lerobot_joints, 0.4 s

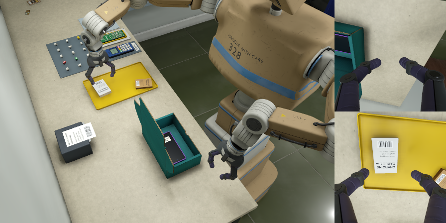R joints 103 39 -131 54 -68 27 -64, 464 -481 84, -1 1 -100, -99 15 1, 76, tips 0 -46 146, 0 46 146. L joints 102 33 -101 109 -72 -1 77, 417 190 133, 17 -14 -98, 0 99 -14, 32, tips 0 25 146, 0 -24 146. Torso joints 496. Base. Camera 871 445 1053, -41 -48 -78, -77 64 2
{"right_j1.pos": 103.2, "right_j2.pos": 39.3, "right_j3.pos": -131.0, "right_j4.pos": 54.2, "right_j5.pos": -67.6, "right_j6.pos": 27.4, "right_j7.pos": -64.5, "right_grip.pos": 60, "right_thumb_x.pos": 0.0, "right_thumb_y.pos": -46.4, "right_thumb_z.pos": 146.1, "right_index_x.pos": 0.0, "right_index_y.pos": 46.0, "right_index_z.pos": 146.5, "left_j1.pos": 102.4, "left_j2.pos": 33.0, "left_j3.pos": -100.7, "left_j4.pos": 109.0, "left_j5.pos": -72.4, "left_j6.pos": -0.8, "left_j7.pos": 76.7, "left_grip.pos": 26, "left_thumb_x.pos": 0.0, "left_thumb_y.pos": 24.7, "left_thumb_z.pos": 145.7, "left_index_x.pos": 0.0, "left_index_y.pos": -24.2, "left_index_z.pos": 146.0, "t1.pos": 496.1, "forward.pos": 0.0, "left.pos": 0.0, "turn_left.pos": 0.0}

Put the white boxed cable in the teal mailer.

{"right_j1.pos": 101.9, "right_j2.pos": 37.5, "right_j3.pos": -133.0, "right_j4.pos": 48.2, "right_j5.pos": -66.6, "right_j6.pos": 30.0, "right_j7.pos": -67.9, "right_grip.pos": 60, "right_thumb_x.pos": 0.0, "right_thumb_y.pos": -46.8, "right_thumb_z.pos": 146.1, "right_index_x.pos": 0.0, "right_index_y.pos": 45.7, "right_index_z.pos": 146.5, "left_j1.pos": 102.4, "left_j2.pos": 33.0, "left_j3.pos": -100.7, "left_j4.pos": 109.1, "left_j5.pos": -72.4, "left_j6.pos": -0.7, "left_j7.pos": 76.7, "left_grip.pos": 26, "left_thumb_x.pos": 0.0, "left_thumb_y.pos": 24.8, "left_thumb_z.pos": 145.7, "left_index_x.pos": 0.0, "left_index_y.pos": -24.7, "left_index_z.pos": 146.2, "t1.pos": 496.1, "forward.pos": 0.0, "left.pos": 0.0, "turn_left.pos": 0.0}
